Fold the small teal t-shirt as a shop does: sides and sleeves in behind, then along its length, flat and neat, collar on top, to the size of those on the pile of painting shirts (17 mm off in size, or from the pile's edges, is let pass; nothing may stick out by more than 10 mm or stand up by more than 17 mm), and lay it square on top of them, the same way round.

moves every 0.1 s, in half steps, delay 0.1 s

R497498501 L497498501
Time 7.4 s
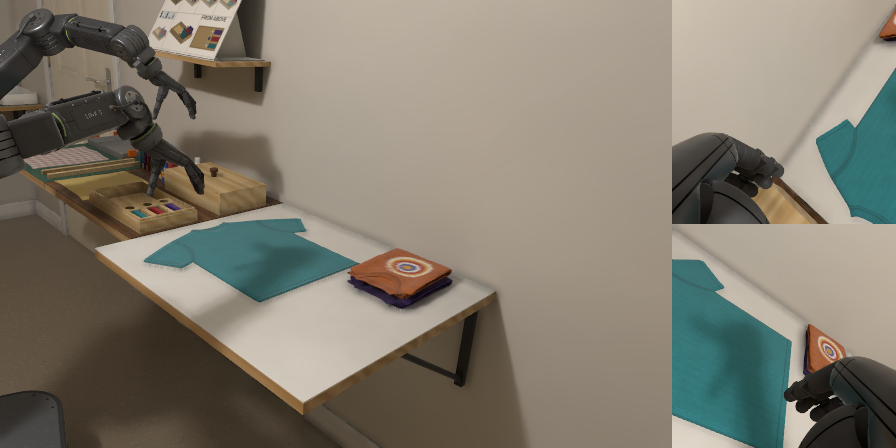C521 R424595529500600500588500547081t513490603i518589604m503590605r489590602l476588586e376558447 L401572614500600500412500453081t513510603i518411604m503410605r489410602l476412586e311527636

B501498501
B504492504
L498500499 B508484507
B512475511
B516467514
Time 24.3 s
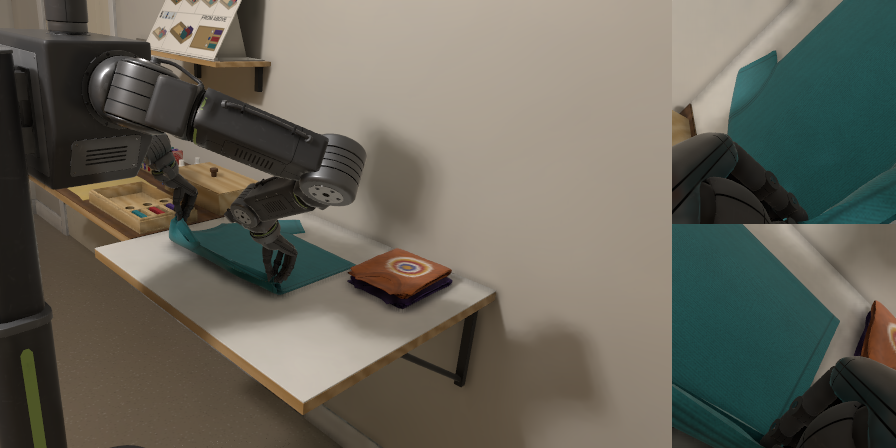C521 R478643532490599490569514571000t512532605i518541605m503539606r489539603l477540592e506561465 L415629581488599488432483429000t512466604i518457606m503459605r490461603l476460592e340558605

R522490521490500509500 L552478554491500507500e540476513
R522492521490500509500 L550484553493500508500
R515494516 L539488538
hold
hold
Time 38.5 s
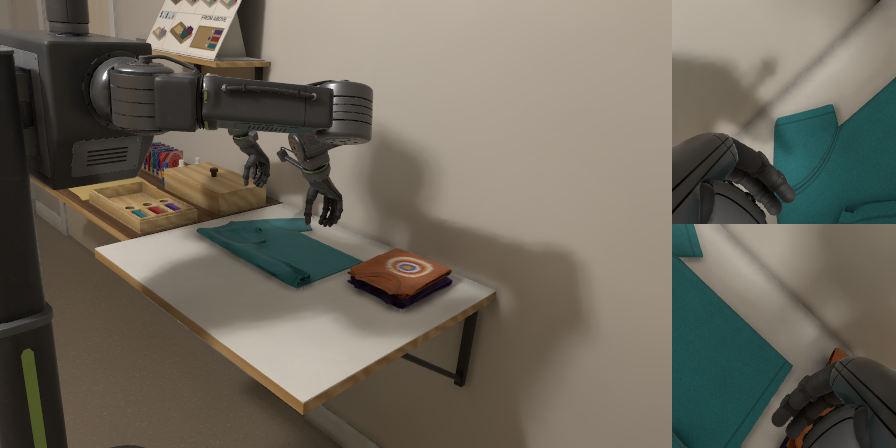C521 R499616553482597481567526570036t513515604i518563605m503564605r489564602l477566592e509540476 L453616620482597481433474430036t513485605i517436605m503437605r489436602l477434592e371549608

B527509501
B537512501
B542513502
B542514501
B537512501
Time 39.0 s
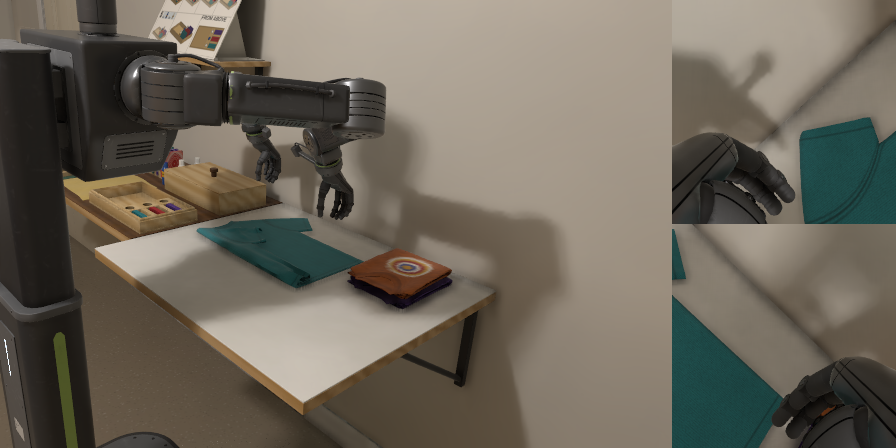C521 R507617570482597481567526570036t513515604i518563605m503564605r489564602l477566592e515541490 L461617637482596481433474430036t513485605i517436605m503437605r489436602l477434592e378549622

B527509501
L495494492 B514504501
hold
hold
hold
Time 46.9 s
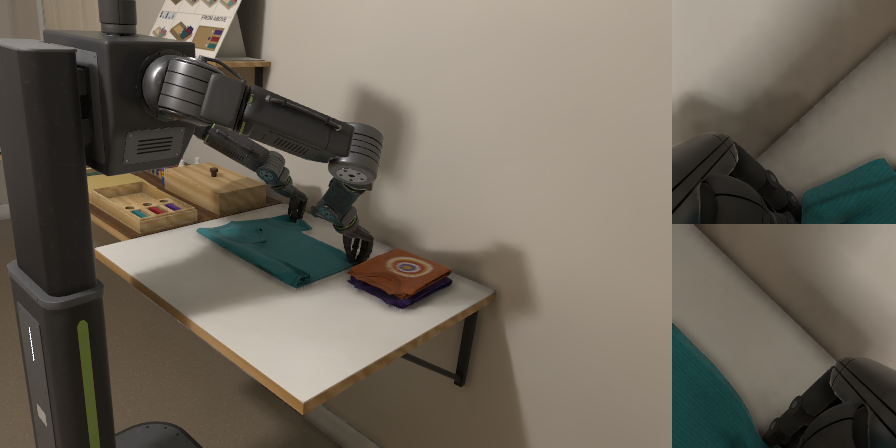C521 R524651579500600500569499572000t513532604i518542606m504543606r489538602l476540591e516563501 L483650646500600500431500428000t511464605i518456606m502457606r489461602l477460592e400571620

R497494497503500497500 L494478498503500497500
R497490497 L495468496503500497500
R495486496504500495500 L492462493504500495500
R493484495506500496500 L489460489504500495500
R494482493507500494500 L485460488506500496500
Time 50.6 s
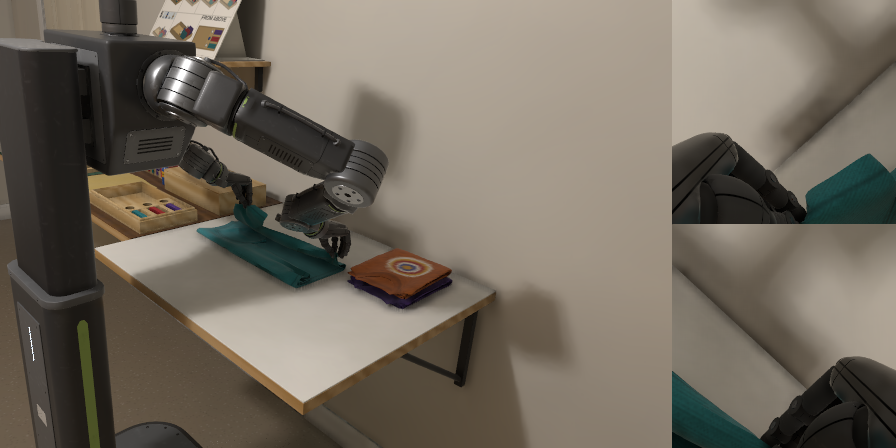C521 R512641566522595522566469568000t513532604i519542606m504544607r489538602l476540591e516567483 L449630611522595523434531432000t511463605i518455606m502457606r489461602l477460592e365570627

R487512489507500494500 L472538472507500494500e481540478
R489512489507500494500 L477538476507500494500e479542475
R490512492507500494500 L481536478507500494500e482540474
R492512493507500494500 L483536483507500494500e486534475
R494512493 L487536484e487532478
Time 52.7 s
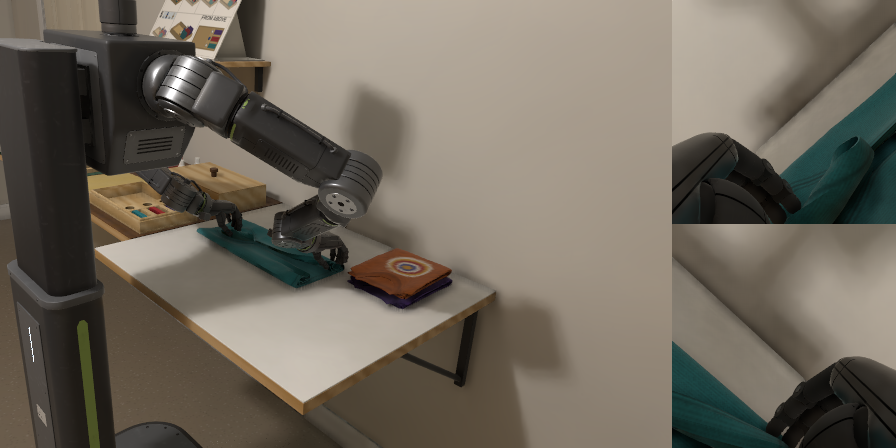C521 R509647563525593526565464567023t513522605i518557606m503557606r489559603l475561592e514572482 L442646604525593526435536433022t513477605i518442606m504442606r488441603l475440593e357585617

R500498500491500507500t500498500l501503500 L500496500491500507500t500502500m500499500
R500498500490500509500t500501500i500499500 L500498500491500507500t500499500i500501500
R500496500492500510500 L500498500493500508500
L500498500493500506500
hold
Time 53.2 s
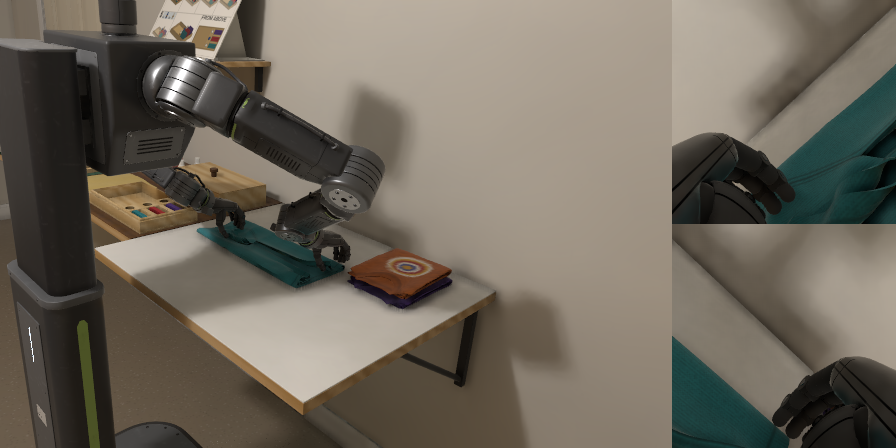C521 R509647563520596520567472569036t513515605i518563605m503564606r490564602l477566592e515569483 L442646603520596520434528431037t513485604i518436605m503436605r489436602l477435592e356586616

hold
hold
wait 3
R494498493495500502500 L492498493497500503500
R488496487492500505500 L486496486493500508500
R480490480488500510500 L478490479489500511500
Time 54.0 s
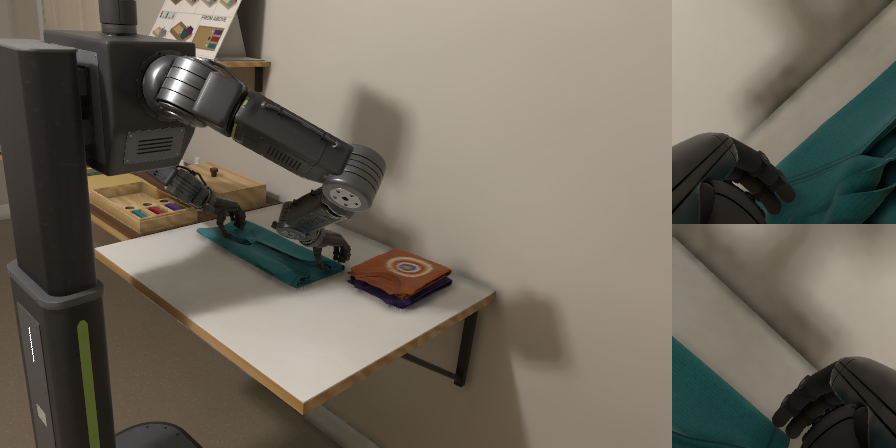C521 R509647563518597519567474570036t513515605i518563605m503564606r490564602l477566592e516569483 L442646603518597518433526430036t513485604i518436605m503436605r489436602l477435592e356585617

R477486476486500514500e508476495 L475486476486500514500
R476478474484500515500 L472478472485500516500
R476470474483500517500 L474470473483500517500
R475460476480500518500 L478460474480502518500e505472521
R478454479480500520500 L485452477478502519500e540434552
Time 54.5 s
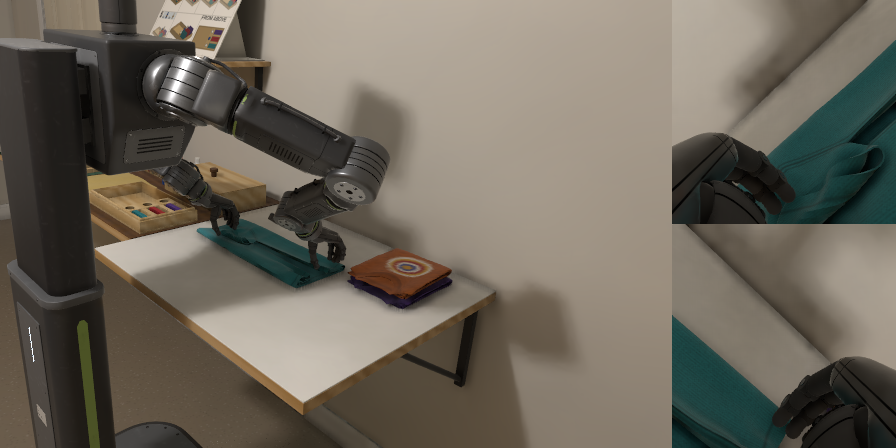C521 R505644559509599510569486571036t513515605i518563605m503564606r490564602l477566592e517565481 L437643599509599510432513428036t513485604i518436605m503436605r489436602l477435592e355583618

R480448484480500520500 L490446488479500522500e566402570
R483444489480500520500 L495442496479500522500e561400564
R487442495480500520500 L500438504480500525500e546414547
R487440500478500519500 L505438508479500522500e536422535
R485440505480498520500 L510438508480500520500e534426530
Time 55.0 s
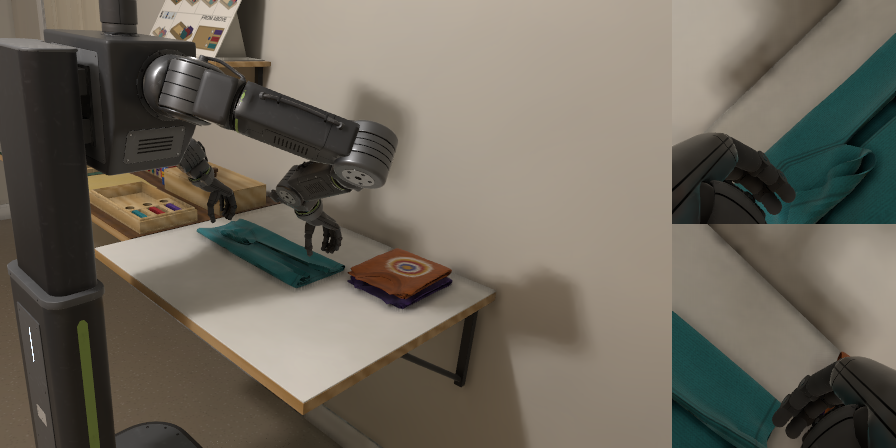C521 R501635556496600497570505572036t513515605i518563605m503564606r490564602l477566592e520557480 L435633596496600496431494428036t513485604i518436605m503436605r489436602l477435592e363569628

R486444510480498520500 L514440509480500518500e535424526
R487448512482500519500 L515444510482500519500e534426523
R489454513483500517500 L515448510483500517500e532428518
R489458511484500513500 L514456509486500514500e525440514
R491464512488500510500 L510462508489500511500e520448510
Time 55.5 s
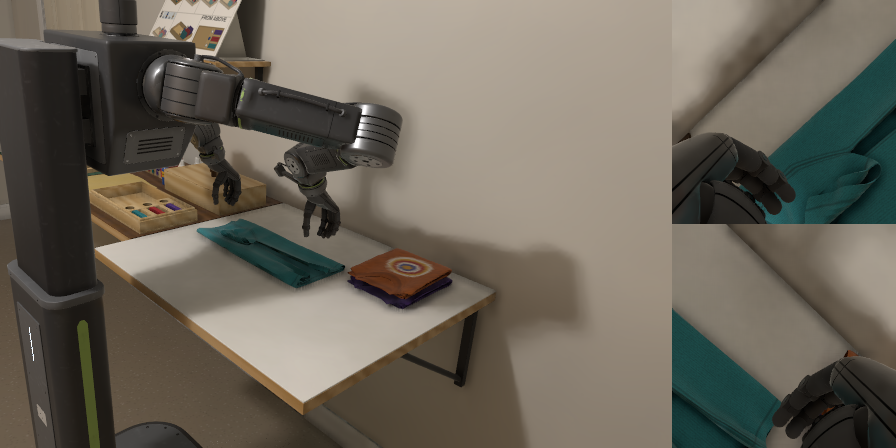C521 R498624557484597484568523570036t513515605i518563605m503564606r490564602l477566592e521550483 L437622598484597483433476430036t513485604i518436605m503436605r489436602l477435592e369555633

R493476508491500507500 L507474505493500508500
R494486504
hold
hold
hold
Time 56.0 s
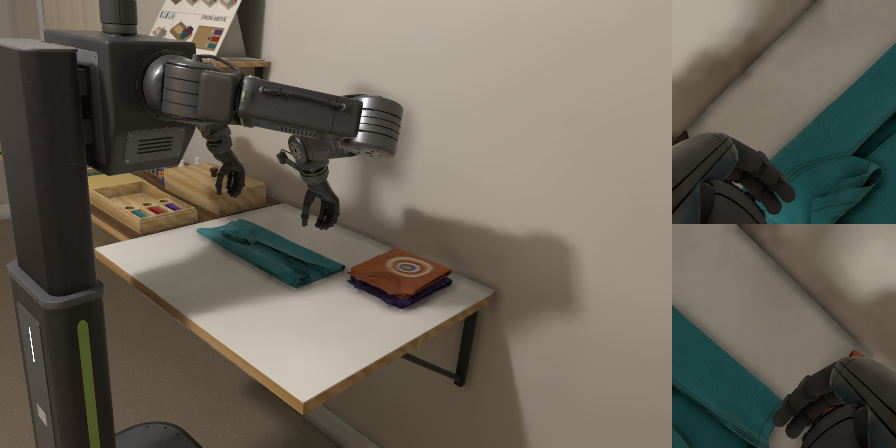C521 R497620558479595478566531568036t513515605i518563605m503564606r490564602l477566592e522547486 L439617599479595478434469431036t513485604i518436605m503436605r489436602l477435592e372548634

hold
R498498493503492499500 L510498495501506498500e515488501
R498496489503486499500 L522496491501514498500e532474501
R498496482503480499500 L535494486501520496500e547462501
R499494480503476497500 L543492482503524497500e556462498
R500494477505472498500 L550492480504528495500e558472494
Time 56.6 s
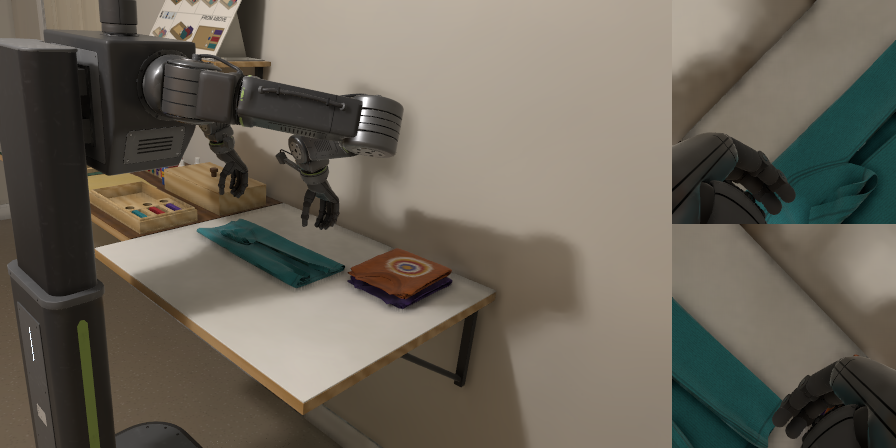C521 R497619557480595478562530572036t513515605i518563605m503564606r490564602l477566592e522546484 L442617598478595479430470435036t513485604i518436605m503436605r489436602l477435592e375545634

R498494476505468498500 L555492480504530495500e553478494
R497494473505466498500 L557492479502534494500
R497494473505464498500 L560492476502536494500
R495494473506462496500 L565492475503538493500
R495494473506460496500 L568492472503538493500
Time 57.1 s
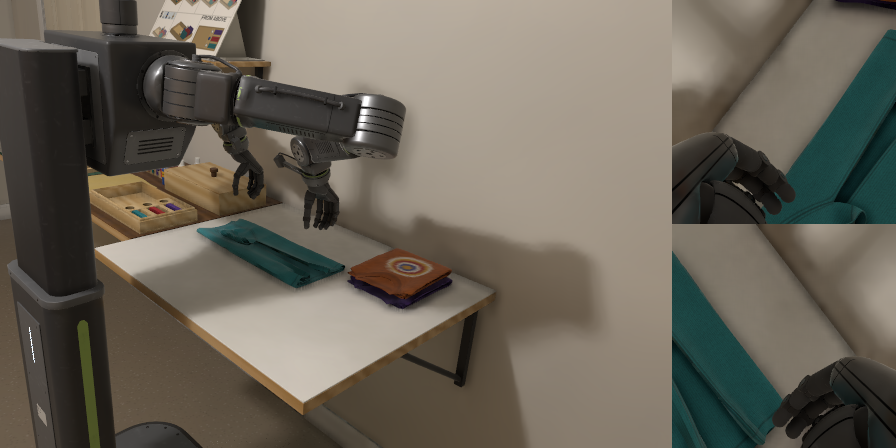C521 R497618553487596477546526585036t513515605i518563605m503564606r490564602l477566592e522545477 L452616594477596486418473450036t513485604i518436605m503436605r489436602l477435592e386541633

R496496471508458497500e494486459 L570494473503540493500e549508484
R496496471507458498500 L571496471503542493500e552512481
R495498473507458498500 L571500469504544491500e553510479
R495500474507456498500 L571502469504544491500e556506476
R494504476509456499500 L572506467502544490500e557506474
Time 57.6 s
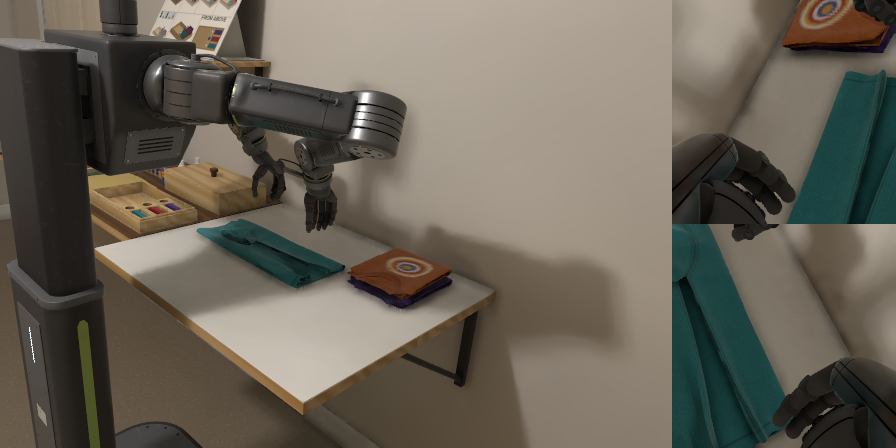C521 R497618547495598479522521595036t513515605i518563605m503564606r490564602l477566592e520543468 L466615589478597494406477474036t513485604i518436605m503436605r489436602l477435592e396542630

R493506478509454499500 L572508467500544489500
R493510480508456501500 L570512467500544489500
R494512483508456501500 L570514467500544489500
R492516486508456501500 L568518466498544489500
R491518490508458501500 L564522466498542489500
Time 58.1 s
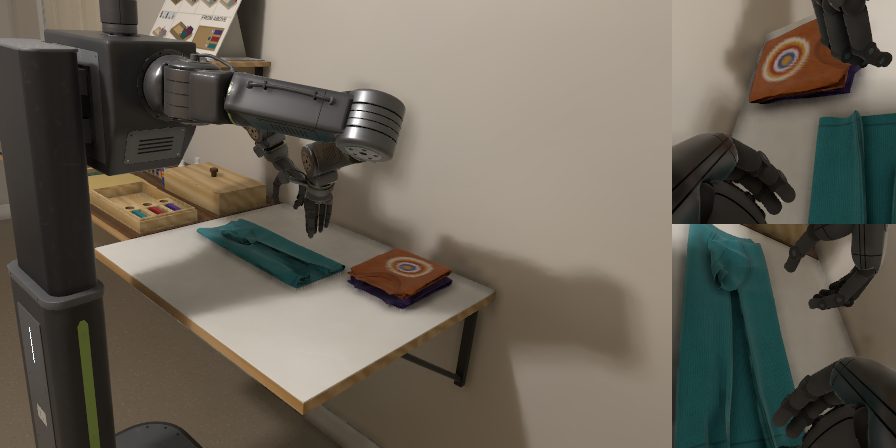C521 R497619543501599484492516598036t513515605i518563605m503564606r490564602l477566592e519542462 L481617583483599501402483503036t513485604i518436605m503436605r489436602l477435592e407543624

R492514493508470501500 L544518474499532491500
L525510486
hold
R496500500500498500500
hold
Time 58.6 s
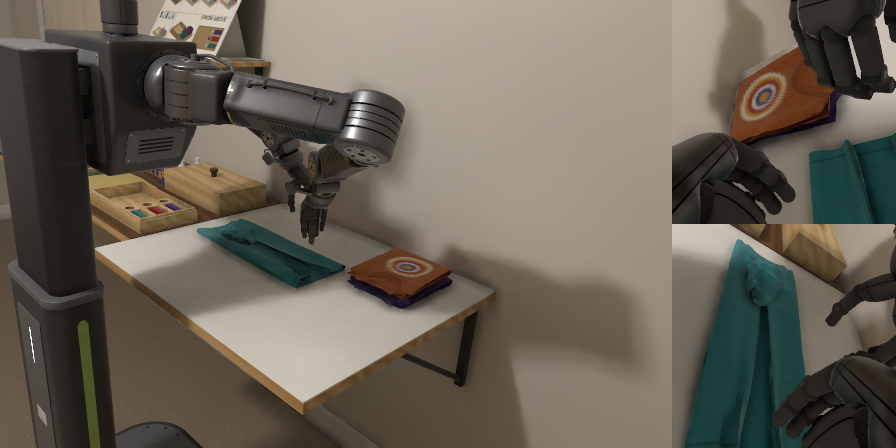C521 R496622542503599489473511596036t513515605i518563605m503564606r490564602l477566592e518542461 L490620579488599503403487523036t513485604i518436605m503436605r489436602l477435592e413546620

hold
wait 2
R496498499
L494500500
hold
R496500500
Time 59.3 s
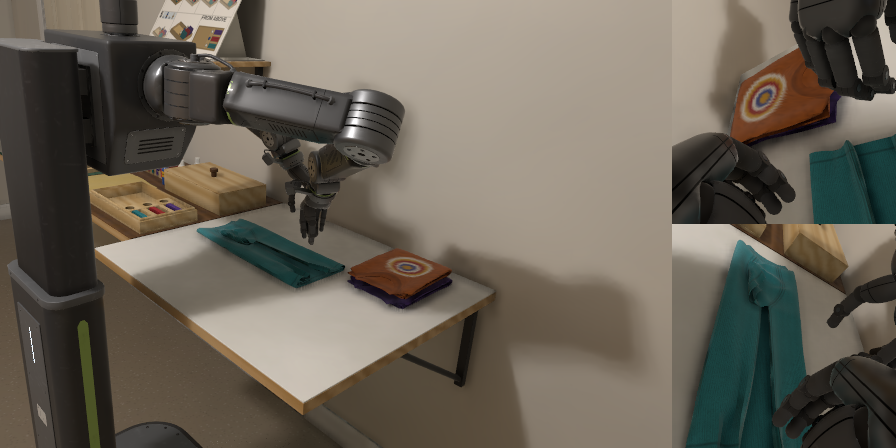C521 R496622542503599489473512596036t513515605i518563605m503564606r490564602l477566592e518542461 L490620579488599503403488523036t513485604i518436605m503436605r489436602l477435592e413546620

hold
hold
hold
R494506498502486501500 L517508489499512497500
R493516497506474502500 L536518479498524495500
R491524496507466503500 L550528470497536492500e541520464
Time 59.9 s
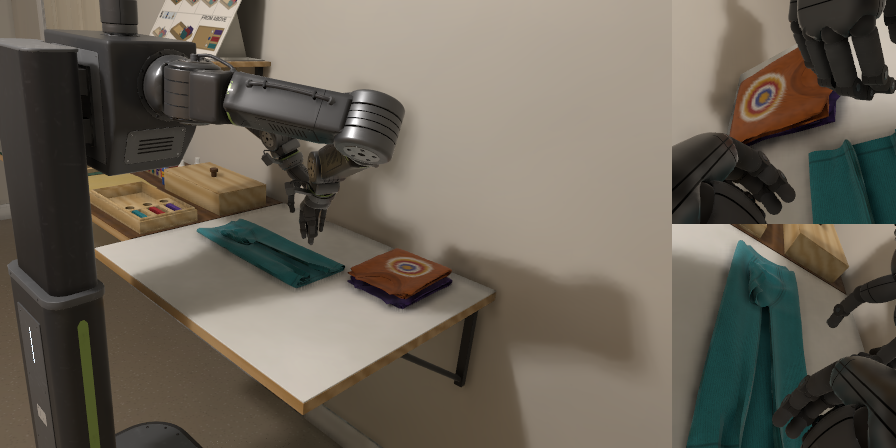C521 R495622542503599489472512595036t513515605i518563605m503564606r490564602l477566592e518542461 L490620579488599503404488524036t513485604i518436605m503436605r489436602l477435592e413546620

R491528496507462503500 L555530467495538492500e543530459
R490528498507462503500 L553532467495538490500e540536457
R487528500507464505500e504516518 L551532468495536490500
R487528501507466505500 L546532468495536490500
R487526501507468505500 L544532469497534492500
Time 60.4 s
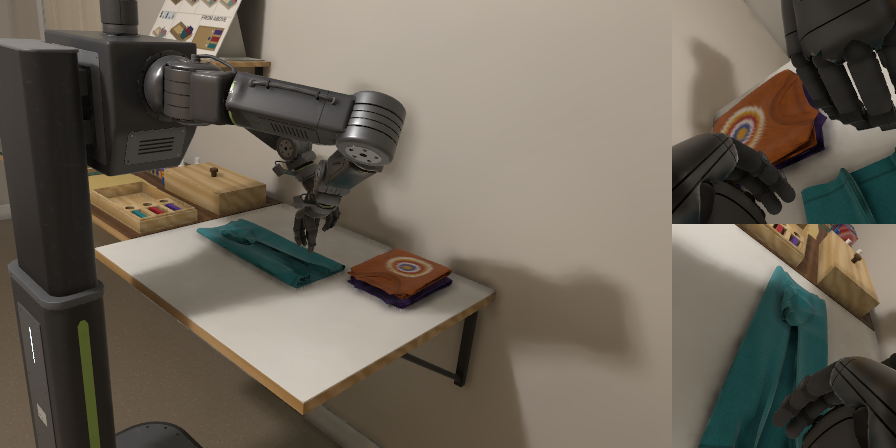C521 R494628542503600494450506586036t513515605i518563605m503564606r490564602l477566592e519543464 L501626573493600502412493546036t513485604i518436605m503436605r489436602l477435592e421552613

R489526502507468505500 L541530471497532492500
R490524503507470503500 L538528474497528492500e522568442
R490522503506474502500 L533526476497526492500e518568441
R490518503506478502500 L527524480498522495500e516560442
L516518487498516495500
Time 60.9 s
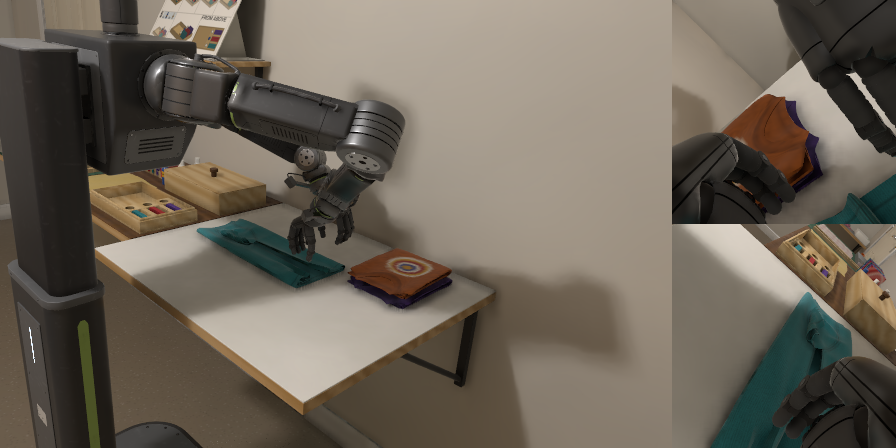C521 R492633542501600499433501574036t513515605i518563605m503564606r490564602l477566592e519547467 L510632567498600500423498564036t513485604i518436605m503436605r489436602l477435592e426564602

R494506500502492501500
hold
hold
L498498499
hold
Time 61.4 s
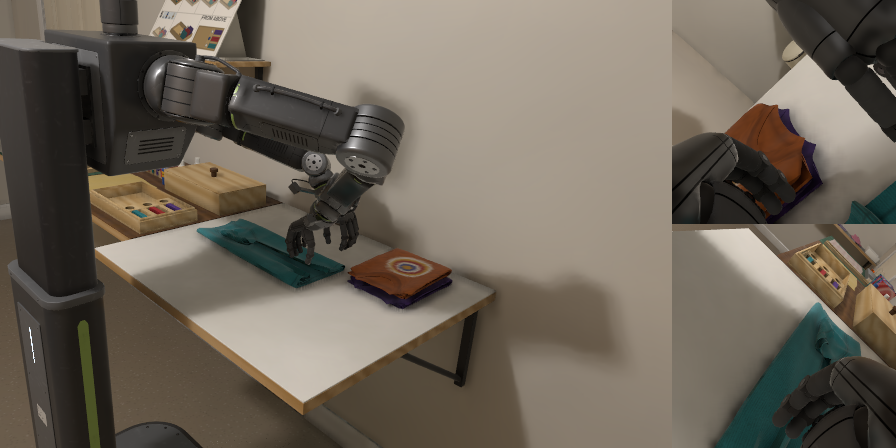C521 R492635542500600500428500569036t513515605i518563605m503564606r490564602l477566592e520549468 L512635565500600499428501569036t513485604i518436605m503436605r489436602l477435592e427569597

hold
R497506501t500498500i500502500m500502499r500502500l500502500 L498506499t500502500i500498500m500498500r500498500l500498500
R497514501501500503500 L497514501502500501500
R497524501i500502500m500501500 L497524501
R497532501503500503500 L496530500
R497536503503500503500 L496534500502500501500
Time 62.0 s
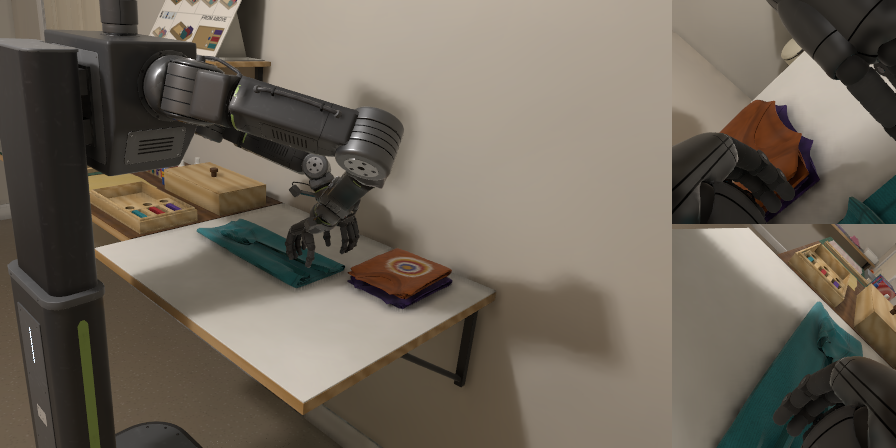C521 R492637543499600501428499569040t513513605i518565605m503566605r490566602l477568592e519550468 L512637566500600500428500569040t513487604i518435605m503434605r489434602l477433592e428570596

R495540502505500504500 L498536499
R495540502 L497540501502500501500
R495542502505500504500 L497542501
R497540503 L497540501502500501500
R497538503505500504500 L497538501
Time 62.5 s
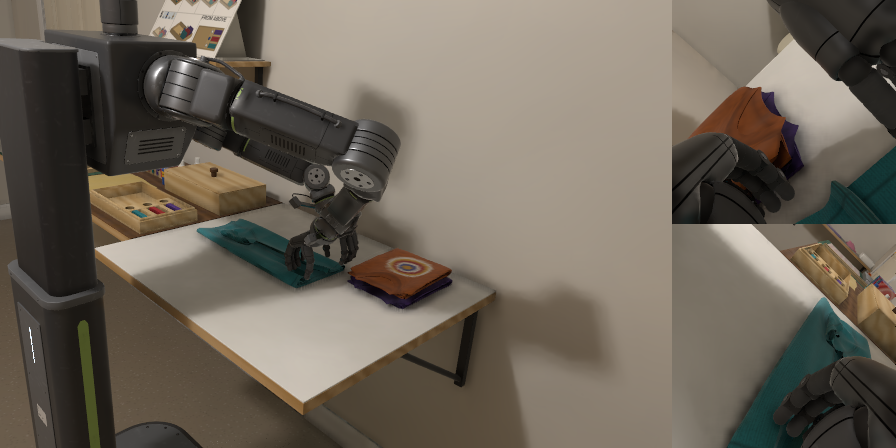C521 R491645543496600503428495569040t513513605i518565605m503566605r490566602l477568592e519556470 L512645566499600501428499569040t513487604i518434605m503434605r489434602l477433592e429574591

R497532503 L498532499502500501500
R497528501504500501500 L496528499
R496518500 L496516499
hold
hold
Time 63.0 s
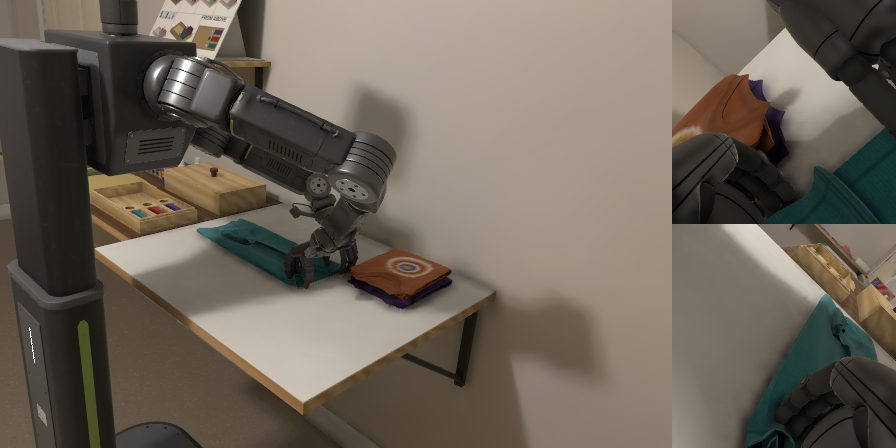C521 R491650544494600506428492569040t513513604i518566605m503566605r490566602l477568592e517561471 L513651566499600501428498569040t512487604i518434605m503434605r489434602l477433592e430576584

hold
Lt501500501
hold
Rt500503500i500497500m500497500r500497500l500498500 Lt501497500i500503500m500502500r500503500l500501500
R495504502t500505500i500495500m500495500r500495500l500496500 L492504503t500495500i500505500m500504500r500505500l500503500
R492504505m500495500e502500511 L492504505m500504500r500505500
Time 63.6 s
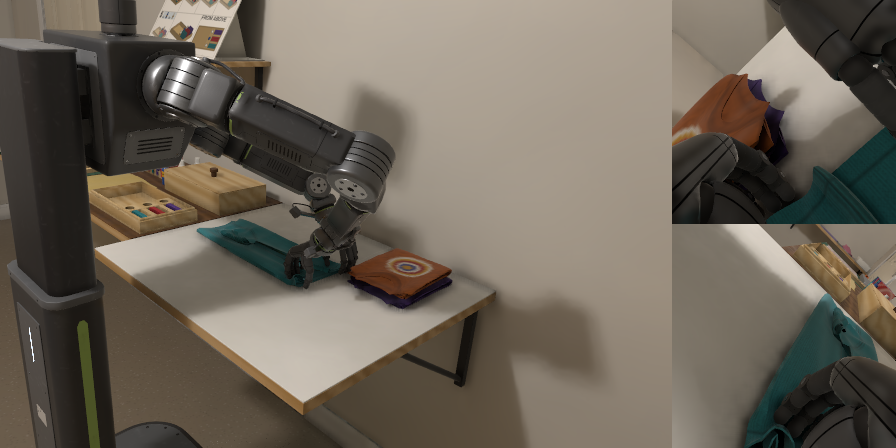C521 R491650544495600506428492569039t513513604i518565605m503564605r490565602l477567592e517561471 L512651566498600502428497569038t512486604i518436605m503435605r489435602l477433592e431576583

R488504508i500495500m500495500r500495500l500496500 L489504507i500504500m500504500r500505500l500503500
R488504510t500505500i500496500m500495500r500495500l500496500 L488504508t501496500i500504500m500504500r500505500l500503500
R488504510t500505500i500496500m500495500r500495500l500496500 L488504508t501496500i500504500m500504500r500505500
R488506510i500496500m500495500r500495500l500495500 L488504508t501496500i500504500m500504500r500505500l500503500
R488506508t500506500i500496500m500496500r500495500l500495500 L488504508i500504500m500504500r500505500l500503500
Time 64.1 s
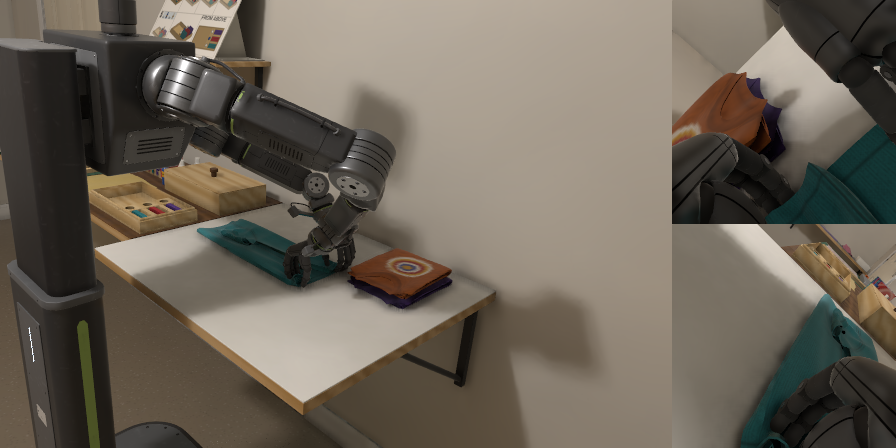C521 R489650545495600505428492569029t513515605i517557605m504556605r490557602l476560592e518560473 L511651567498600502428497569026t512481604i518443605m503442605r489443602l477438592e430576585

R488506508i500496501m500496501r500495500l500495500 L488504508t500497500i500504500m500504500r500505500l500504500
R488506508t500507500i500497501m500496501r500495500l501494500 L488504508t500498501i500505500m500504500r500505500l500504500
R488506508t500508499i500496500m500496500r500495500l501494500 Lt501498501i500505500m500504500r500505500l500505500
R488506508t500508499i500495500m500495500r500495500l500494500 L491504507t501498501i500505500m500504500r500505500l500506500
R489506507t500508499i500495500r500495500l500494500 L491504507t501498501i500505500m500505500r500505500l500506499
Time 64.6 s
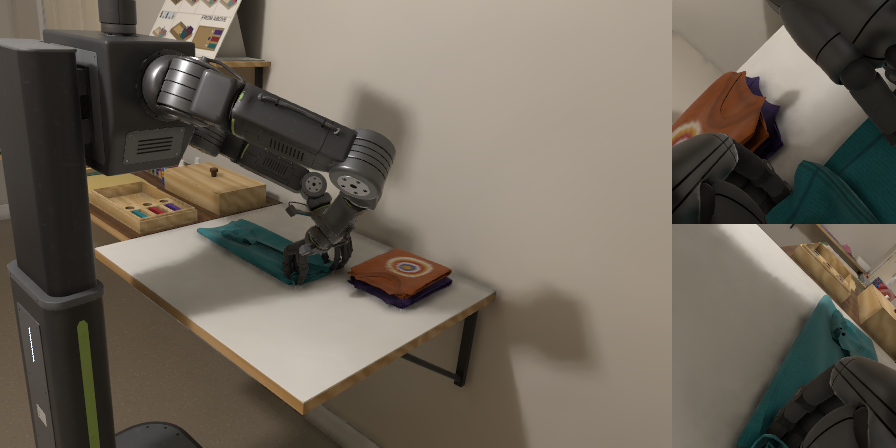C521 R488650547495600505428492569016t512520605i517549605m504548604r490548602l477551592e518560475 L510651568499600502428498569013t512474604i518449605m504448605r489451602l477444592e428577588

Rt500506500i500496500m500497501r500495500l500494500 Lt500498501i500506500m500505500r500506500l500506499
Rt500505500i500496500m500497501r500496500l500494500 Lt500497501i500506500m500505500r500506500l500506500
Rt501506500m500497501r500495500l500494500 Lt500497500i500507499m500505500r500506500
Rt501508500i500496500m500497501r500495500l500495499 Lt500495500i500508498m500506500l500505500
Rt501505499i500496499m500496500 Lt500497500i500508498m500506500r501503499l500506500
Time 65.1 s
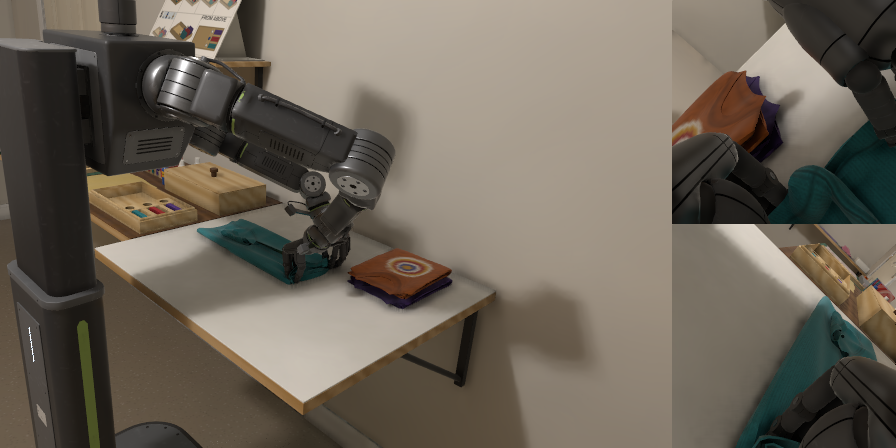C521 R487650548494600506428492569005t512524605i517543605m504542605r490541602l476542592e518561476 L509650569499600502428498569004t512470605i518454606m503453606r489459603l477453592e427577589

Rt501504499i500496499m500501500 Lt500499500i499503499m500507499l500506500
Rt502521493i499492497m500496498 Lt501490497i499507498m500505497
Rt505536484i498485492m500493496 Lt503473489i498515494m501509495r500501500
Rt507544474i498478488m501489494 Lt505461477i497523488m501512492
Lt507457473i497526486m501514492
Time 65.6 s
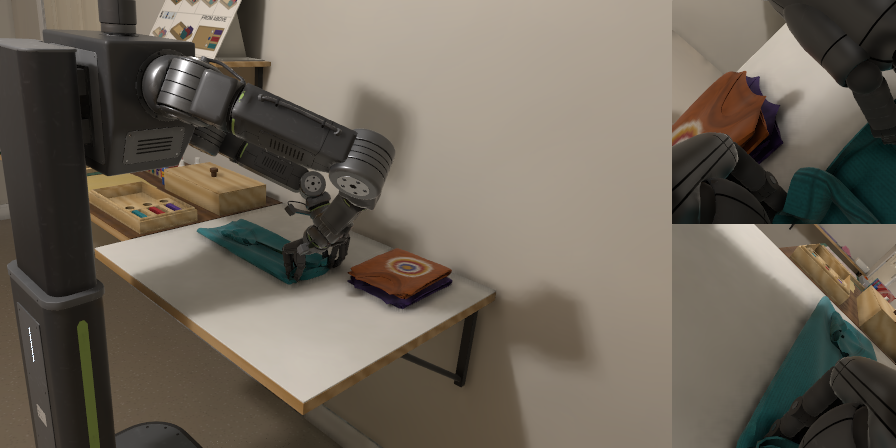C521 R487650548494600506428492569000t511528605i518541605m502540604r489539602l477540591e518561476 L509650569499600502428498569001t512470605i517456606m504456607r489461603l476460592e427577589

hold
Rt508542474i497478487m502489494 Lt506459473i497525486
Rm502488494
Rt508543474
R495500502 L492500503i497526486
R492492505498500499500 L489492507
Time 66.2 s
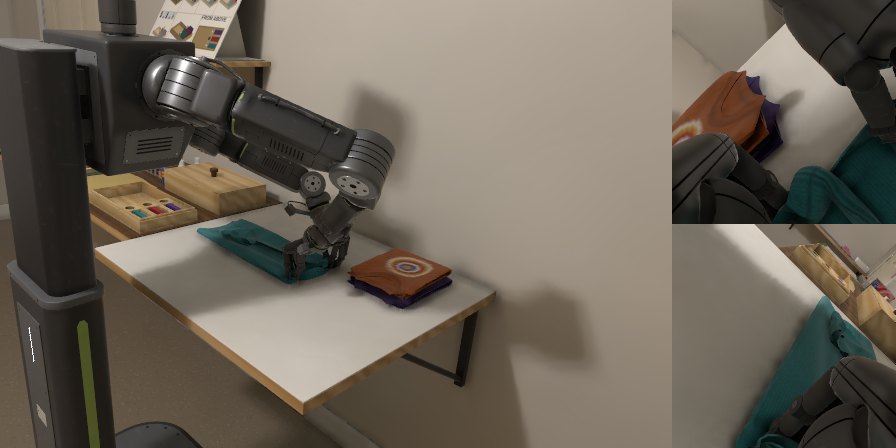C521 R487650548494600506428492569000t511529605i518541605m503540605r489539602l477540591e518561476 L509650569499600502428498569000t513468605i518455606m505455607r489461603l476460592e427577589

R486484510 L485484511498500499500
R482476513496500499500 L482476514
R479470516497500497500 L479468516
R477466515497500497500i497477487 L477464517497500497500e478482547
R477462517497500497500 L476462519
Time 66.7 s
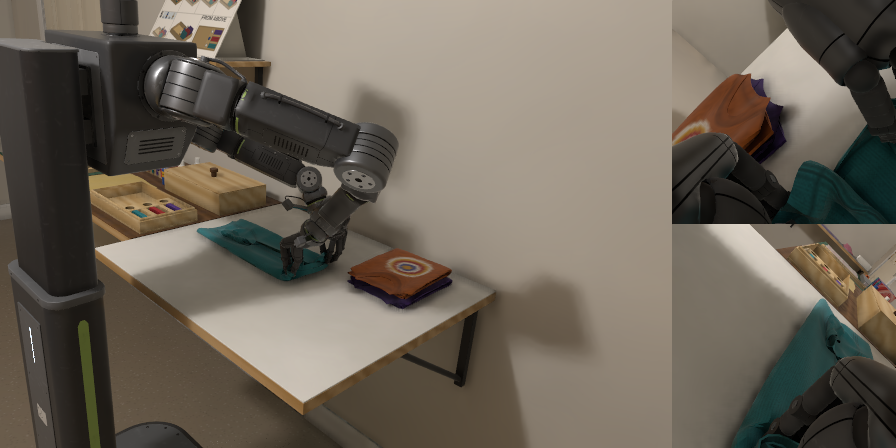C521 R485647550495600504428494569000t511529605i518541605m503541606r489539602l477540591e519558478 L507647571499600501428499569000t513468605i518455606m505455607r489461603l476460592e424576595

R476460519497500497500e510464536 L475460521497500497500
R474458522495500496500e510466531 L474458522497500497500
R472456524e507474528 L473456522495500496500
R471454525495500496500e505476526 L472454524
R469454525495500496500 L469452525495500496500
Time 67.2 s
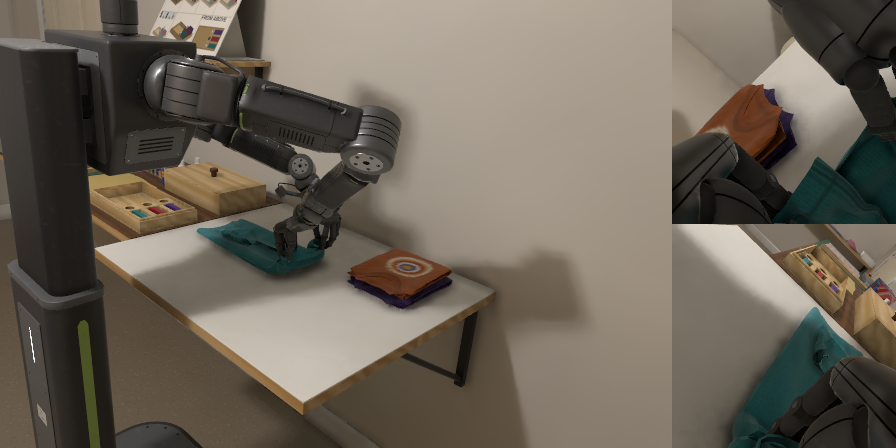C521 R481639554497600502428497569000t511530605i518542605m503541606r489539602l477540591e521552483 L503639575502600499428502569000t513468605i518455606m505455607r489461603l476460592e419572605

R469452527495500496500 L469450527
R468450529496500494500 L466450528495500496500
R465448530496500494500 L465448530
R463448531496500494500 L465448532495500496500
R462446533495500496500 L464446533495500496500
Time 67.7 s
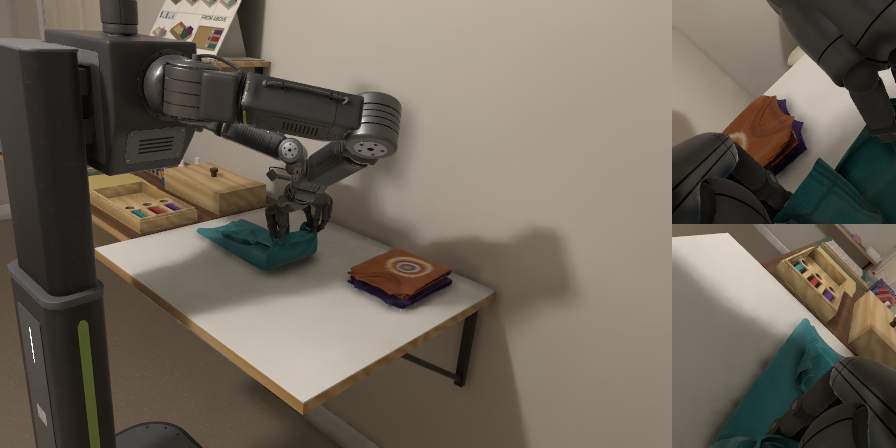C521 R475630559501600499428501569000t511530605i518542605m503541606r489539602l477540591e522547489 L497630580504600497428505569000t513468605i518455606m505455607r489461603l476460592e411568614

R459446534495500496500 L461446535495500496500
R459446536495500496500 L459446536495500496500
R458446538496500494500 L459446536495500496500e452476536
R457448539496500494500 L456446537495500496500e451478533
R455448541496500494500 L455448539495502496500e448476532
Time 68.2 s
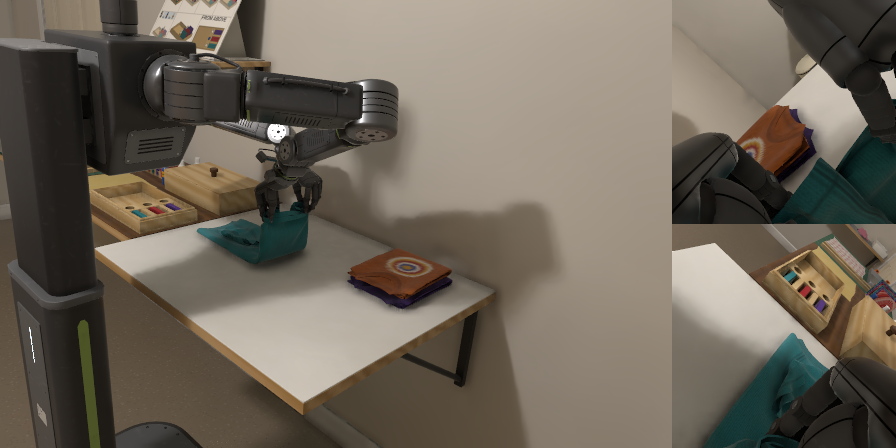C521 R468620566504600496428506569000t511530605i518542605m503541606r489539602l477540591e521542497 L490619587507600494428510569000t513468605i518455606m505455607r489461603l476460592e402564622

R452450542496500494500 L454450543495502496500
R450452543496500494500 L453452544493500495500
R448458547496500494500 L448458547493500495500
R446464548496500494500e470476579 L448464547495500496500
R456474537495500496500e473480565 L458474538497500497500
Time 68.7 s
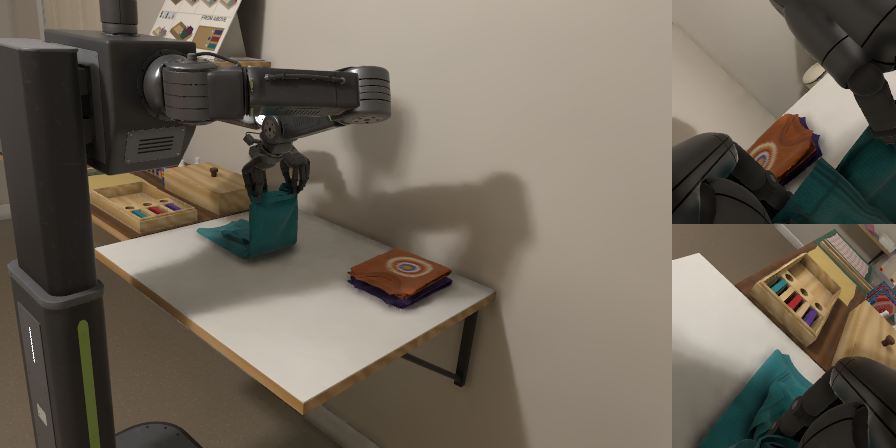C521 R459611575508599492428511569000t511530605i518542605m503541606r489539602l477540591e519537509 L481610596511599490429515568000t513468605i518455606m505455607r489461603l476460592e391560628

L474484522
hold
L496498500
hold
hold
